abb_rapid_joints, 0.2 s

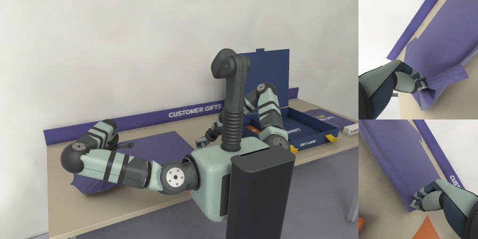R joints 130 30 31 115 22 13 -35, 520 -151 57, 0 1 -100, 94 33 0, 1, tips 13 31 106, 18 44 106, 3 44 106, -11 39 103. L joints 144 68 44 118 61 8 -44, 482 329 142, -1 0 -100, -100 0 1, 0, tips 13 -30 105, 19 -41 105, 6 -41 105, -10 -38 103. Torso joints 659. Base. Camera -603 490 813, 84 -38 -40, -42 -91 -1
T_ROB_R: MoveAbsJ [129.7,29.7,30.8,114.6,22.5,13.3,-34.6], vmax, fine, tool0;
T_ROB_R: g_MoveTo 0.6;
T_ROB_R: Set_thumb [13.4,30.7,105.9];
T_ROB_R: Set_index [18.0,44.0,106.1];
T_ROB_R: Set_middle [3.3,43.8,105.9];
T_ROB_R: Set_ring [-10.9,39.0,102.5];
T_ROB_L: MoveAbsJ [144.0,67.7,44.4,118.5,60.6,7.6,-44.1], vmax, fine, tool0;
T_ROB_L: g_MoveTo 0.0;
T_ROB_L: Set_thumb [12.9,-29.5,105.4];
T_ROB_L: Set_index [18.6,-40.8,105.1];
T_ROB_L: Set_middle [5.6,-40.9,105.1];
T_ROB_L: Set_ring [-10.5,-38.5,102.6];
Set_torso [659.1];
Set_base [0.0,0.0,0.0];

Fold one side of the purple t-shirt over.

T_ROB_R: MoveAbsJ [129.4,29.3,30.9,112.6,22.2,11.8,-35.1], vmax, fine, tool0;
T_ROB_R: g_MoveTo 0.0;
T_ROB_R: Set_thumb [17.1,66.0,88.0];
T_ROB_R: Set_index [15.6,24.4,96.5];
T_ROB_R: Set_middle [4.1,34.1,100.7];
T_ROB_R: Set_ring [-10.6,37.7,101.9];
T_ROB_L: MoveAbsJ [142.2,63.7,45.0,113.2,58.4,5.2,-44.9], vmax, fine, tool0;
T_ROB_L: g_MoveTo 0.5;
T_ROB_L: Set_thumb [16.7,-63.1,88.6];
T_ROB_L: Set_index [15.3,-21.7,94.6];
T_ROB_L: Set_middle [4.1,-32.4,99.8];
T_ROB_L: Set_ring [-10.4,-39.0,102.5];
